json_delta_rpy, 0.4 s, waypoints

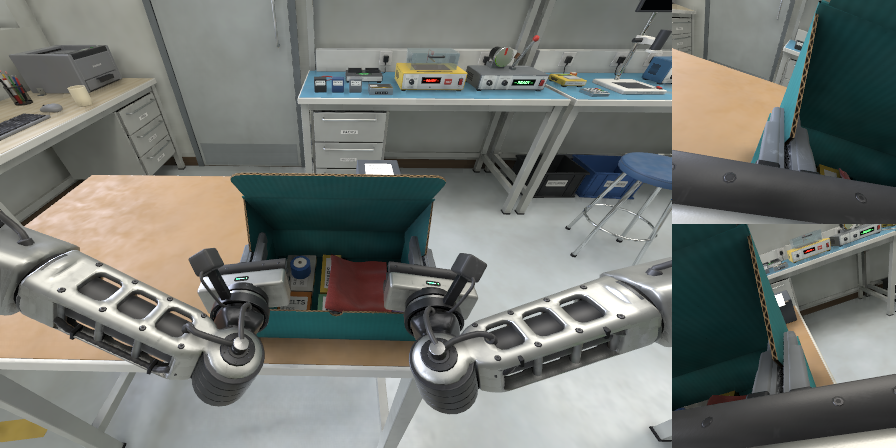R 460 -135 146, 99 -11 -9, -12 -99 -7, 3. L 468 128 148, 99 7 -8, 8 -99 7, 3. Base. Head 0 40. Camera 125 0 474, 77 0 -64, 0 -100 0

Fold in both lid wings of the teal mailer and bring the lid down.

{"right": {"position": {"x": -5.9, "y": -2.1, "z": -12.7}, "rotation": {"roll": -1.0, "pitch": -5.2, "yaw": 0.2}, "grip": 0.05}, "left": {"position": {"x": -5.9, "y": 2.4, "z": -10.6}, "rotation": {"roll": 0.7, "pitch": -5.4, "yaw": -0.7}, "grip": 0.04}, "base": {"forward": -0.4, "left": 0.0, "turn_left": 0.0}, "head": {"pan": -0.1, "tilt": 0.1}}
